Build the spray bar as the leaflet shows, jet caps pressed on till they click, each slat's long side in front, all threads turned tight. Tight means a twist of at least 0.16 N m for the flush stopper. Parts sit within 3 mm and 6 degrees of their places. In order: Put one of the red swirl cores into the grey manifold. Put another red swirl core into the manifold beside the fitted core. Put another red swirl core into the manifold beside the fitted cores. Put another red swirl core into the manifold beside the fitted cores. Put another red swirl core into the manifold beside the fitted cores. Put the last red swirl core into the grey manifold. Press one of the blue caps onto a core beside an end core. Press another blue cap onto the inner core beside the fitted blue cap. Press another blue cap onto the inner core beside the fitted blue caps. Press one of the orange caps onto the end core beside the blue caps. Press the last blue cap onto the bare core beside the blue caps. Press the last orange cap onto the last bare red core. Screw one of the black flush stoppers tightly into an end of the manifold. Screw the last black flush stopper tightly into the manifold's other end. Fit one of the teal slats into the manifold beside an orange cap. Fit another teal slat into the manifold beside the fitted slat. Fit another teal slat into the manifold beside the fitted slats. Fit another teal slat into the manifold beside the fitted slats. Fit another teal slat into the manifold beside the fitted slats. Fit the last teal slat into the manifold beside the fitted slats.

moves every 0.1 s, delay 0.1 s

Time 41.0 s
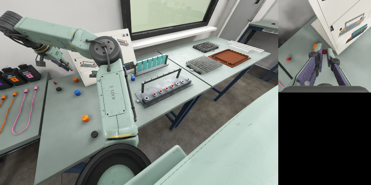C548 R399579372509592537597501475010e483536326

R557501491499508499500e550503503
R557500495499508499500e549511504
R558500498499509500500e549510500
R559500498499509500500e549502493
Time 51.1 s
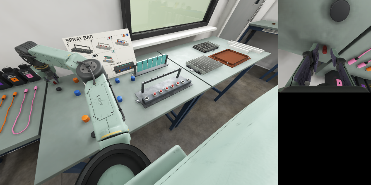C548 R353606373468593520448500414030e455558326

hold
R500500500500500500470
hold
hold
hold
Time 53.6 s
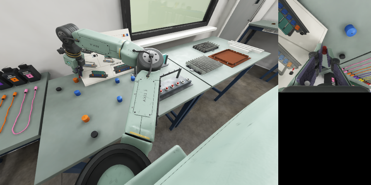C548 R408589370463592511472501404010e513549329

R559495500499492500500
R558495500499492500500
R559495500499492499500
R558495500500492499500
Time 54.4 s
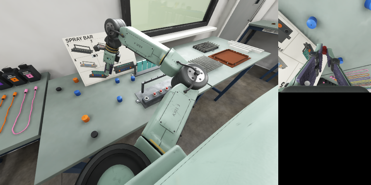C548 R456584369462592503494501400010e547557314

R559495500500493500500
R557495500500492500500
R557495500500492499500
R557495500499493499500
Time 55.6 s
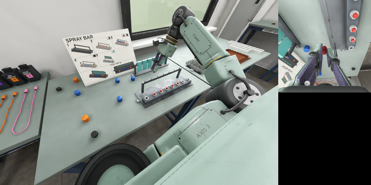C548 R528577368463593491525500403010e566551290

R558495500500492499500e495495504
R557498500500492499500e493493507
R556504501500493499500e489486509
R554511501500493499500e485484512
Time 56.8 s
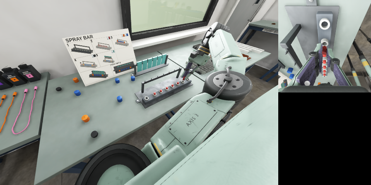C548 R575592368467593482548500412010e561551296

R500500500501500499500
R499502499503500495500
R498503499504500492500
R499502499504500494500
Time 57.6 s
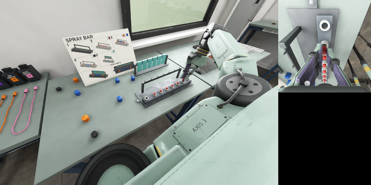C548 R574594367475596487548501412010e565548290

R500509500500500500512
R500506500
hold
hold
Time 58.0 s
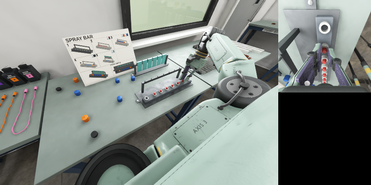C548 R574597367475596487548501412020e566549289

hold
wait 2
Re502506501
Re504512502
R500496500500501500526
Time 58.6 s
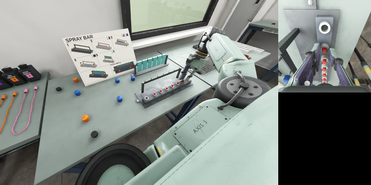C548 R574597367475596487548501412022e566550289

R500484500500502499500
R496470501500507498500
R486459503501517497500
R475459505501525497500
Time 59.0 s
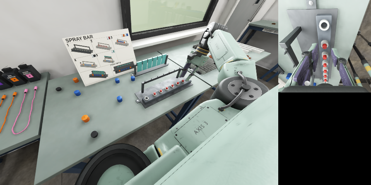C548 R574591367475596488544500410037e565549289

R463468507501529496500e501486488
R453481509501530496500e503493490
R447493510500531495500e503499494
R445501510500530496500e500499499
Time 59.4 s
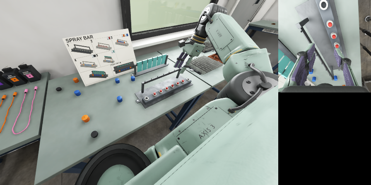C548 R557577371479598500502500400048e565543284

R445507510499530496500e498503506
R446509510499530496500e494500511
R445509511498530496500e490498516
R444509510498531497500e487500521
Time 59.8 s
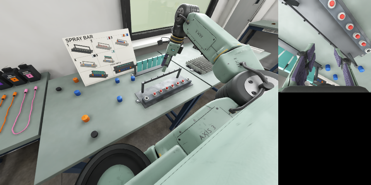C548 R534580375488599506460500408048e563542288

R445509510498531497500e483500526
R447509509497530497500e480504530
R446509510497530497500e475500531
R446512510496531497500
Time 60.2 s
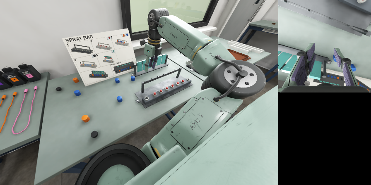C548 R515583379494600506429500430048e557543297

R448516509496531498500
R456520507497527499500
R470524505498520499500
R484522503498513499500
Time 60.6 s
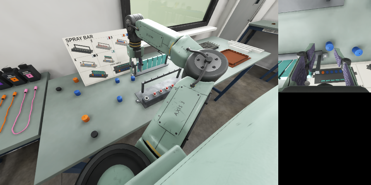C548 R494589383500600501406500465048e545541309

R494513501499506500500
hold
hold
hold
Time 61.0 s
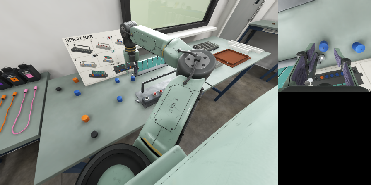C548 R489595384500600499403500476048e543543312

R501510502
R502520503
R502524502
R500521501
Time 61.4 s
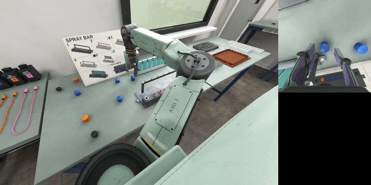C548 R490600384500600500403500476048e544546312

R500516500
R500511500
R500506500
hold
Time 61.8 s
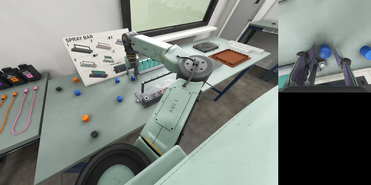C548 R490606384500600500403500476048e544548313

hold
R500499500500500500467
hold
R500500500
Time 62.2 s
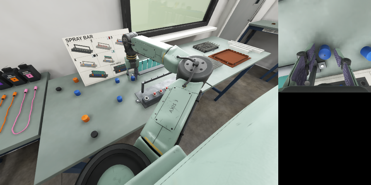C548 R490607384500600500403500476047e544548313

hold
hold
hold
hold
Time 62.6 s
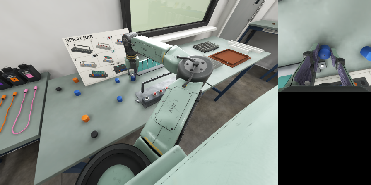C548 R490607384500600500403500476028e544548313

hold
hold
hold
R501486499501497500500
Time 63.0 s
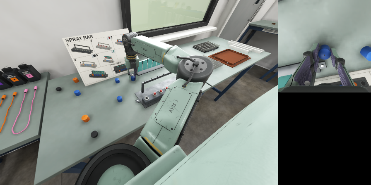C548 R490607384500600500403500476028e544548313

R503471498501492501500
R510458492503480502500
R519454485504469502500
R529458476505462503500
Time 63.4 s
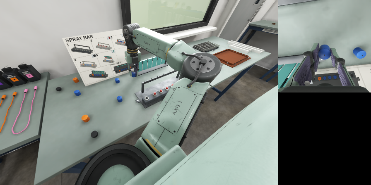C548 R492594382498600503409500458028e546544310

R535465471504460503500
R539474468503461504500
R541479466502461504500
R542484465501461505500
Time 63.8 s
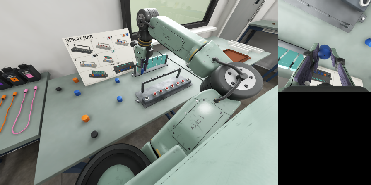C548 R507580370491599507445501416028e559544295

R543487464500460505500e525514467
R543493463500461505500e521506463
R542501464499461505500e517500461
R538518468498461506500e514504467
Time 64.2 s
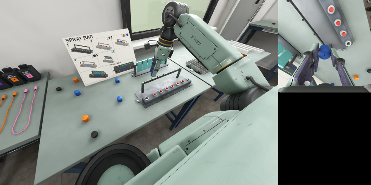C548 R526576353481598500505501400028e571549276

R530533475498462505500e511509476
R519538484498471504500e508511486
R508531493499481502500e504509497
R503518498499490501500
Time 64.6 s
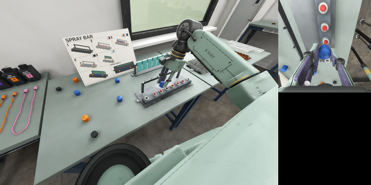C548 R535589346477597488546500411028e575553269

hold
R500501500
hold
R500501500
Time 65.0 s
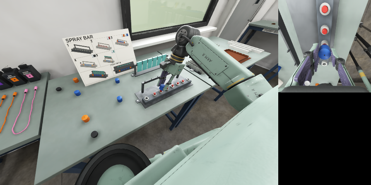C548 R535591346477597487549500413028e575554270

R501505500
R501510500
R501512501
R500510500
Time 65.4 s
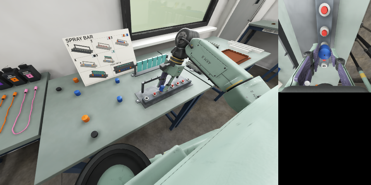C548 R535594346477596487549500413028e576555269

R498506499
R496502497501500499500
R496501498502500497500
R496502498503500494500
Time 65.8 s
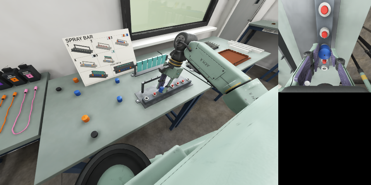C548 R535596345480597489548501412028e576556268

R496504498504500491500
R496505498506500489500
R497506498506500489500
R498507498506500491500
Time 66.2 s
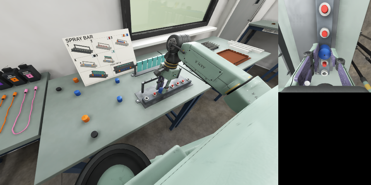C548 R534598345495600497548500412028e575552266

R499508499503500494500
R500508500501500498500
R500510500
R500511500
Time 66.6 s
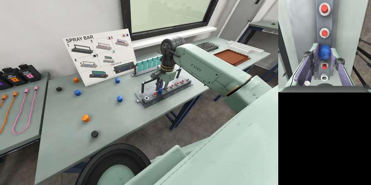C548 R533599345500600501548500412028e575551266

hold
R500510500
R500508500
R500505500
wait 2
R500500500500500500500
hold
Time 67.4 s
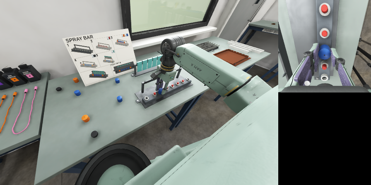C548 R533599345500600501548500412028e575551266

hold
hold
R500500500500500500511
hold
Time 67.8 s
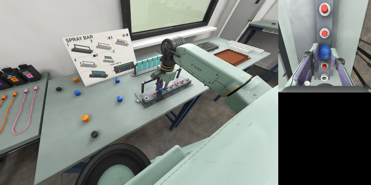C548 R533599345500600501548500412028e575551265

hold
hold
hold
R500491500
R499479500499500500509
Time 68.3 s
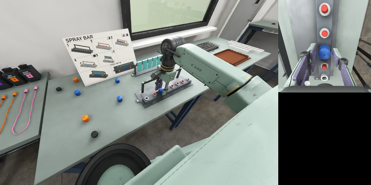C548 R533599345500600501548500412039e575551265

R492465499
R482457497
R468463495e490484513
R455474493e490492521
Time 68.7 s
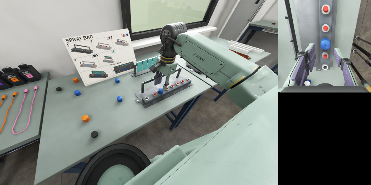C548 R530586344500600500548500412048e573545267

R446489493e489496527
R444498492e488497528
R444503491e487498529
R443506491e485502534
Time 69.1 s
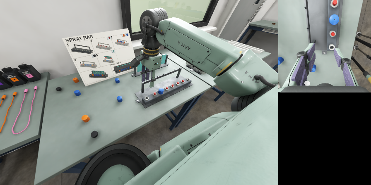C548 R510579341501600500548500412048e568542277

R444509492
R444512492e479500535
R448517492e479508537
R452524493e480512536
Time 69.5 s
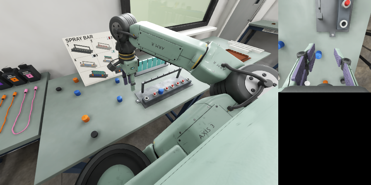C548 R486583338501600500548499412048e561541291

R465528495
R480528497
R492518499
R498507500
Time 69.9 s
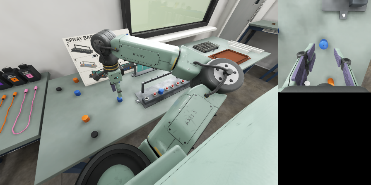C548 R471595336501600500548499412048e554546303

hold
hold
R502510501
R503520502
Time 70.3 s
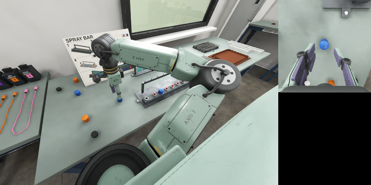C548 R471595336500600500548500412048e554546303

R502524502
R501521501
R500516500
R500511500
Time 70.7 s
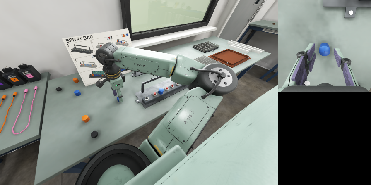C548 R472605336500600500548499412048e555550303

R500506500
hold
hold
R500500500500500500467
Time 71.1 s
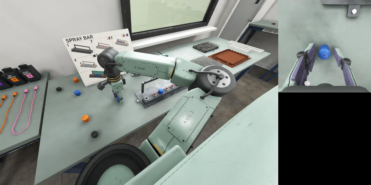C548 R472607336500600500548500412048e556551304

hold
hold
hold
hold
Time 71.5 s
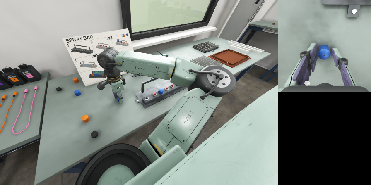C548 R472607336500600500548500412035e556551304

hold
hold
hold
hold
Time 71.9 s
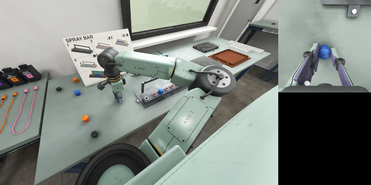C548 R472607336500600500548500412028e556551304

hold
R500487500
R502474501500500501500
R507461502500500502500
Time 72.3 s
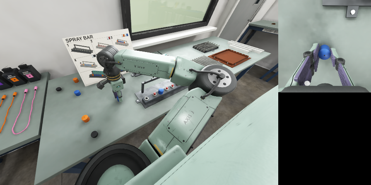C548 R472604336500600500548500412028e555551303

R514455503499500503500
R523456505498500504500
R532463507497500504500
R541473509497500504500
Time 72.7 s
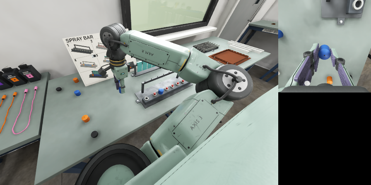C548 R479586338495600499548501412028e558547298

R547481510497500503500e519505475
R551489510498500503500e518497468
R551494511498500503500e516498470
R552497511498500503500e513497472
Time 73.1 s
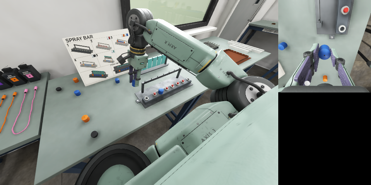C548 R498579342490599495548501412028e566548288

R552498511498500503500e510496475
R552499511498500503500e509501481
R551499511498500503500e506499484
R551503511498500503500e504497486
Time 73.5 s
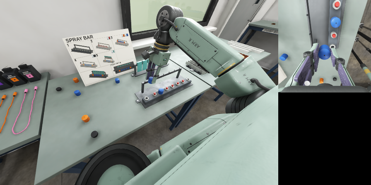C548 R520578346484598492548501413028e571548277

R550507510498500503500e504502490
R545517509498500503500e506511494
R539526509498500503500e504506495
R525528506e503504495
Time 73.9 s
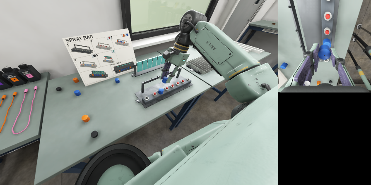C548 R542584350478597488548500413028e573550273

R512524503500500501500e503506496
R504515501e503507498
hold
R499501500
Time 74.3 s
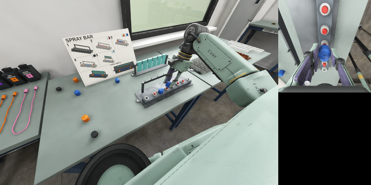C548 R545591351477596488548501413028e574552272

hold
R500501500
R501505500
R502510501
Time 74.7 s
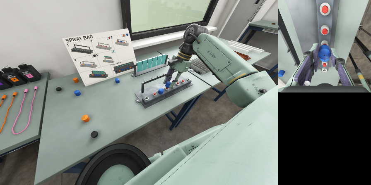C548 R545591351477597488548501413028e574552272

R501512501
R500511500
R497506498
R496502497500501499500
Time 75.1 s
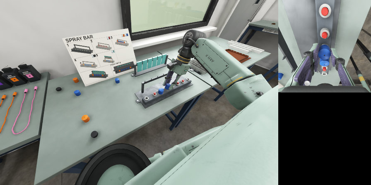C548 R545596351477597488548501413028e575554271

R496501498502500497500
R496502498503500494500
R496504498505500491500
R497505498506500489500
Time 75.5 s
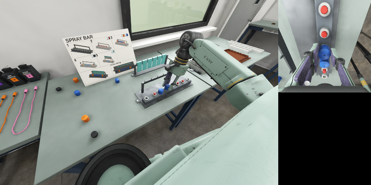C548 R544596351484598492548500412028e575553270

R497506499506500489500
R498506499505500491500
R499507500503500494500
R500508500
